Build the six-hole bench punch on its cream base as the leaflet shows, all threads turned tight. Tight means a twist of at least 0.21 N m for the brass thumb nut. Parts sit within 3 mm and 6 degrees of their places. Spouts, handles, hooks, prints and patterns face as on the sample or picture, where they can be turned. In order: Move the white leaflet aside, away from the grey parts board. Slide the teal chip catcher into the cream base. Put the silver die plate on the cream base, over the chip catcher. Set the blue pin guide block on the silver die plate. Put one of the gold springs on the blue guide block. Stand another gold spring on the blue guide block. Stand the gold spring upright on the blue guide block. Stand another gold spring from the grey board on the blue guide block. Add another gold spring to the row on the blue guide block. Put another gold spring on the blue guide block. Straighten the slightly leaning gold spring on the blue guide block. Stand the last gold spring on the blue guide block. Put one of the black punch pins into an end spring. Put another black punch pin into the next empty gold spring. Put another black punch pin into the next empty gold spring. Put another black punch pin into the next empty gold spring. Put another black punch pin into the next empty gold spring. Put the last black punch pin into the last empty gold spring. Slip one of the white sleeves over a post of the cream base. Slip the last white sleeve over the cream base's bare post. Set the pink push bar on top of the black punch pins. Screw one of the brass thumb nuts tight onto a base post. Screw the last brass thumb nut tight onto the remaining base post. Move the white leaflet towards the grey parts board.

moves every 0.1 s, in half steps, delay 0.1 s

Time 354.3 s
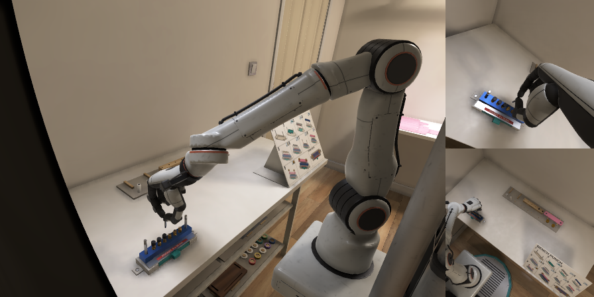C524 R465625400499600500424500565000t524552655i526578657m509564590r486561580l469559573e584510391

hold
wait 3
R510502497
R516504492503500500500
R520508488
R518510486
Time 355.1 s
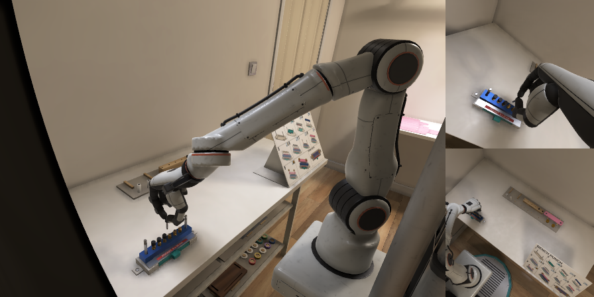C524 R467625400499600501424499565000t524552655i526578657m509564590r486561580l469559573e585510391

R512510491
R506510499
R502514501
R502518501
R502520501
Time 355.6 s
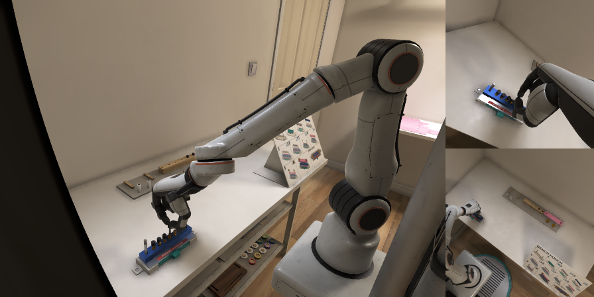C524 R469629398500600501424499565000t524552655i526578657m509564590r486561580l469559573e585510391

R502520501
R502518501
R502514501
R502510501
R503508502
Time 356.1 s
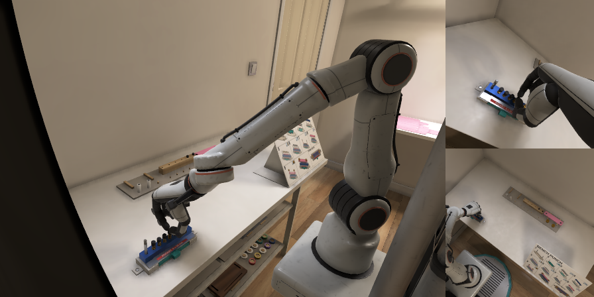C524 R469634398500600501424499565000t524552655i526578657m509564590r486561580l469559573e582510390

hold
R502500501
hold
hold
hold
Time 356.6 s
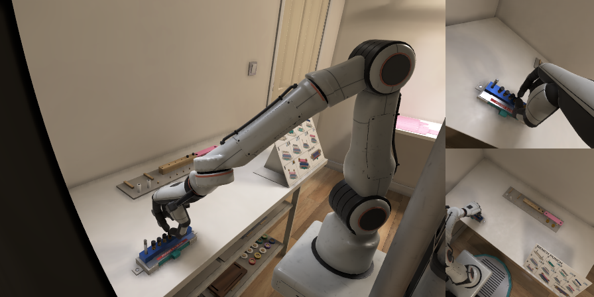C524 R469635398500600501424499565000t524552655i526578657m509564590r486561580l469559573e581511390

Rt500504498i500497498
Rt500501499i500499499
Rt500499500i500501500
Rt500498500i500501500
Rt500497500i500503500
Rt500496500i499506500m500499503r500499502l500499502
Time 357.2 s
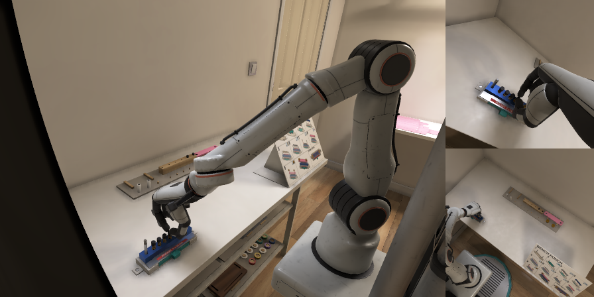C524 R469635398500600501424499565000t524551655i526579657m509564590r486561580l469559573e581511390

Rt500495500i499508500m500499508r500501505
Rt500497500m500498510r500497508l501497507
Rm500499510r500499506l501499505
Rm500500507r500496506l501499503
Rm500500503r500498505l501500502
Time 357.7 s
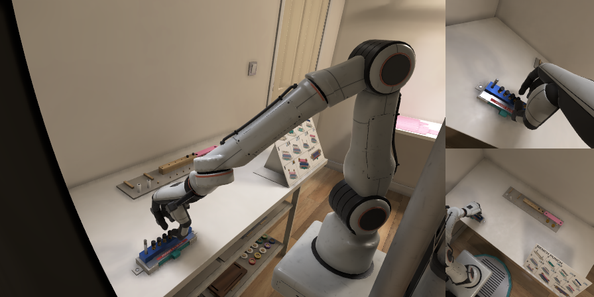C524 R469635398500600501424499565007t524546655i525588657m509561602r486559588l469556579e581511390

Rm500500503l500500502
Rr500500503l500500502
Rl500500502
Rl501500502
Rl501500502
R503488500
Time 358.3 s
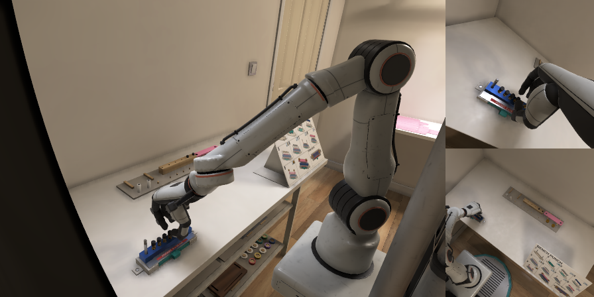C524 R469635398500600501424499565008t524546655i525588657m509561605r486557594l469556583e581511390

R503478502l500499502
R499464512
R493460528
R485470554l501500500
R475486580
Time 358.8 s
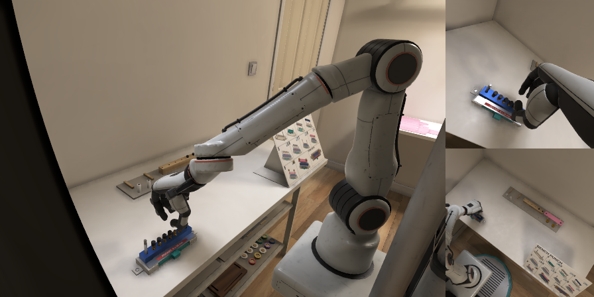C524 R468628402499600501424499565008t524546655i525588657m509561605r486557594l469555585e584510391

R472498597
R474500604
R478502605
R481500608502500501500
R484500607
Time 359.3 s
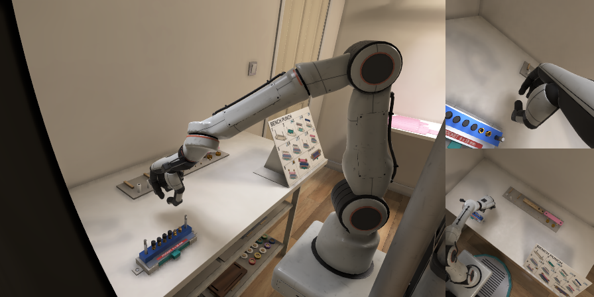C524 R461628428501600500424500565008t524546655i525588657m509561605r486557594l470555585e578511395

R489500608
R496502609
R500500610
R505500611
R509500609
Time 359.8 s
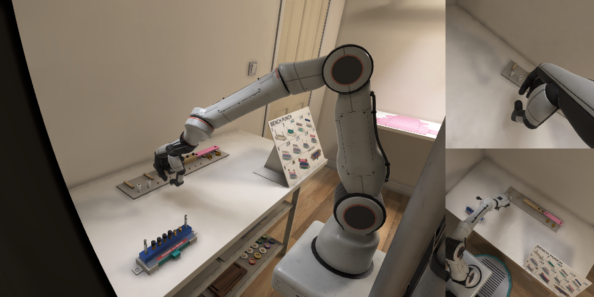C524 R458628454501600500424501565008t524546655i525588657m509561605r486557594l470555585e570514403

R513502607
R514502608
R515500606
R514500608502500501500
R514500605
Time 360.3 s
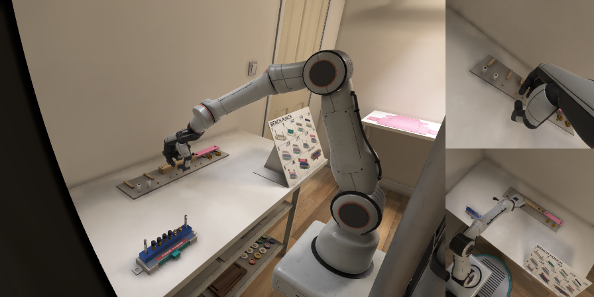C524 R461629487501600500424500565008t524546655i525588657m509561605r486557594l470555585e565518414

R514502605
R514500608
R514500605
R512500601
R511502593
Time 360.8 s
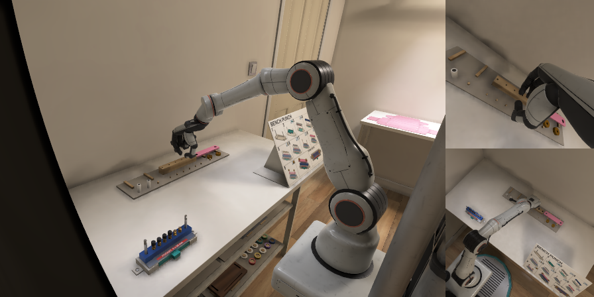C524 R464630515501600499424501564008t524546655i525588657m509561605r486557594l470555585e560525428

R510502581
R509500563
R507498543
R505498527
R503498512502500501500
